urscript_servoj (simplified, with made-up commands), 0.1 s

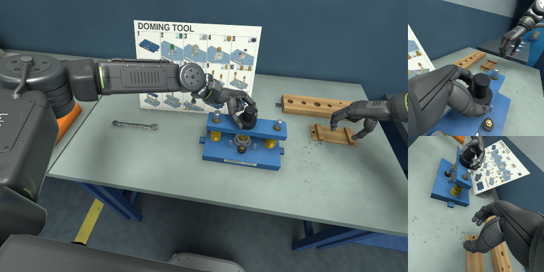R joints 102 72 -112 96 118 -50 -45, 512 -316 133, 0 0 -100, 54 84 0, 40, tips 12 13 105, 20 65 105, 5 66 105, -8 34 56, -18 33 50. L joints 87 31 -103 91 127 -27 10, 509 -48 136, -44 -56 -71, -79 61 0, 45, tips 12 -12 105, 20 -69 106, 5 -69 105, -8 -33 52, -17 -33 47. Torso joints 720. Base. Head 9 53. Camera 127 11 551, 59 10 -80, 16 -99 0
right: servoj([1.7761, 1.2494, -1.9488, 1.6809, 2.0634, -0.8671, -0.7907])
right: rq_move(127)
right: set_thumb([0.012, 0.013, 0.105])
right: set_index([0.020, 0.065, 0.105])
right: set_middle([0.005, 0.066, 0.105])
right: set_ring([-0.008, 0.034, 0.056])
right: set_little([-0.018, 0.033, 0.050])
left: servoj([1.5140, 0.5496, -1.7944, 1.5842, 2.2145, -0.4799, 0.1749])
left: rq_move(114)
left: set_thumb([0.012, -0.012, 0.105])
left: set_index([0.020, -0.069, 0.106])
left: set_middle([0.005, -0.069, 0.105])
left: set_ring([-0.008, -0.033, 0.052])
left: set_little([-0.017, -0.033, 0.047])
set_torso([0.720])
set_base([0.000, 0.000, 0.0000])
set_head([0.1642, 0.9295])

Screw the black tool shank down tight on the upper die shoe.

right: servoj([1.7746, 1.2476, -1.9486, 1.6776, 2.0655, -0.8673, -0.7930])
right: set_ring([-0.008, 0.034, 0.055])
right: set_little([-0.018, 0.033, 0.049])
left: servoj([1.4307, 0.4912, -1.6679, 1.4310, 2.2929, -0.6978, -0.0429])
left: rq_move(160)
left: set_thumb([0.016, -0.050, 0.092])
left: set_index([0.018, -0.047, 0.102])
left: set_middle([0.005, -0.048, 0.099])
left: set_ring([-0.008, -0.033, 0.051])
left: set_little([-0.017, -0.033, 0.045])
set_base([0.000, 0.000, -0.0004])
